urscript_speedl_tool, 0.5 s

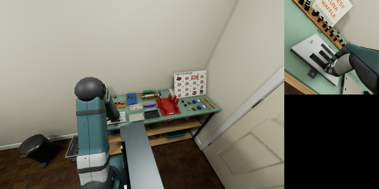R -228 758 514, 5 100 1, -19 0 98, 4, tips 15 33 125, 16 60 126, 7 44 70. Base. Head -105 41. Camera 797, 0 66 75, 100 0 0

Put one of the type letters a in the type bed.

speedl(in_tool([0.002, -0.001, 0.004, 0.00, 0.00, 0.00]), a=5)
rq_move(233)
set_thumb([-0.001, -0.016, 0.002])
set_index([-0.002, 0.017, 0.002])
set_middle([0.000, 0.000, 0.000])
set_base([0.000, 0.000, 0.000])
set_head([0.00, 0.00])
